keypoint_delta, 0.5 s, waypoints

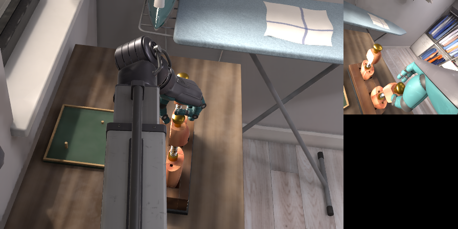R 84 785 818, 0 100 0, 92 0 38, 42, tips 15 19 122, 23 76 123, 6 77 123, -8 31 78, -18 32 69. Base. Camera 1053, 6 69 72, 100 -9 0

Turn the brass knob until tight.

R500497500496501497504501501t500498500i500502500m500502500r500500500l500501501
